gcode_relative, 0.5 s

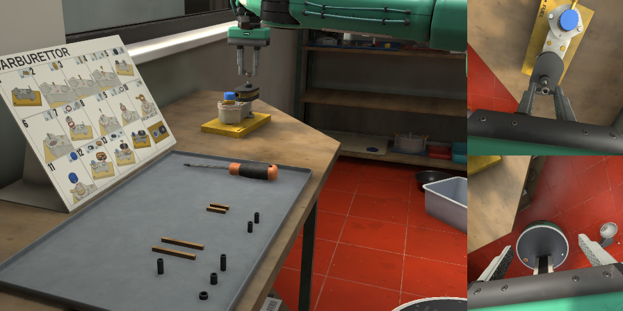R 487 -118 259, 0 0 -100, 0 -100 0, 110. L 744 28 148, 0 0 -100, 95 32 0, 30. Base. Camera -62 1171 404, 56 -75 -34, -80 -60 1

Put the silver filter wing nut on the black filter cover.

T2 G91 G1 X-0.6 Y2.0 Z-1.4 A0.0 B0.0 C0.0 S0.9
